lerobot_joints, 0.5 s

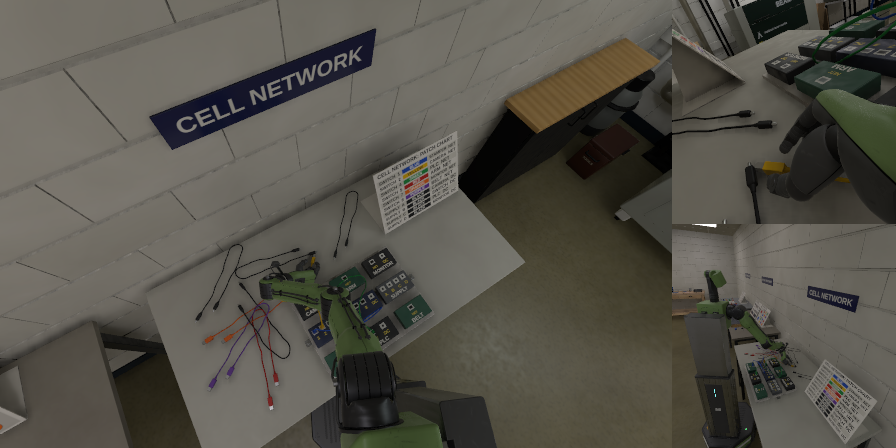R joints 1 37 58 -109 -160, 176 -597 879, -26 -73 -63, -94 34 -1, 16, tips 15 25 124, 15 69 126, 6 43 74, -10 40 66. Torso joints 858. Base. Camera 144 -191 2116, -6 -42 -91, -99 10 2
{"j1.pos": 0.7, "j2.pos": 37.1, "j3.pos": 57.6, "j4.pos": -108.6, "j5.pos": -159.9, "grip.pos": 17, "thumb_x.pos": 14.9, "thumb_y.pos": 25.1, "thumb_z.pos": 124.2, "index_x.pos": 15.3, "index_y.pos": 68.7, "index_z.pos": 125.7, "middle_x.pos": 6.3, "middle_y.pos": 43.3, "middle_z.pos": 74.0, "ring_x.pos": -10.0, "ring_y.pos": 40.3, "ring_z.pos": 66.0, "t1.pos": 858.3, "forward.pos": 0.0, "left.pos": 0.0, "turn_left.pos": 0.0}

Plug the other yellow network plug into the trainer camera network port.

{"j1.pos": 3.1, "j2.pos": 36.7, "j3.pos": 50.6, "j4.pos": -104.0, "j5.pos": -161.7, "grip.pos": 16, "thumb_x.pos": 15.0, "thumb_y.pos": 25.0, "thumb_z.pos": 124.2, "index_x.pos": 15.2, "index_y.pos": 68.9, "index_z.pos": 125.7, "middle_x.pos": 6.2, "middle_y.pos": 43.3, "middle_z.pos": 74.1, "ring_x.pos": -10.0, "ring_y.pos": 40.1, "ring_z.pos": 65.8, "t1.pos": 858.3, "forward.pos": 0.0, "left.pos": 0.0, "turn_left.pos": 0.0}
